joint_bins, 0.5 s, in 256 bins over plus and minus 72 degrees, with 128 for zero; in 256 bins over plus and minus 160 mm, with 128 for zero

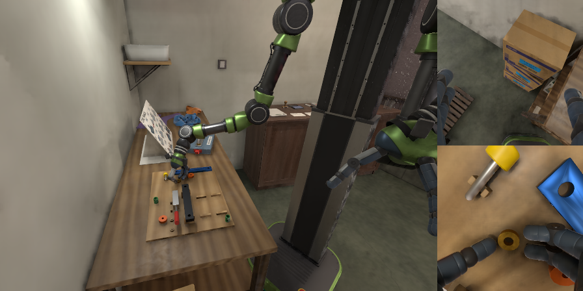R joints 43 8 67 48 -61 98, 477 -469 11, 11 4 -99, -93 -35 -12, 28, tips 0 -23 129, 12 22 130, -12 22 130. L joints 18 -2 138 52 -104 85, 502 240 382, 64 0 -77, 0 -100 0, 126, tips 0 75 145, 12 -74 147, -12 -74 147. Torso joints 769. Base. Camera 890 239 618, -62 -64 -45, -73 69 2

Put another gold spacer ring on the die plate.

128 128 128 128 128 128 25 128 133 129 128 123 128 128 123 128 128 128 128 128 128 128 255 128 128 128 128 128 128 128 128 128 128 128 128 128
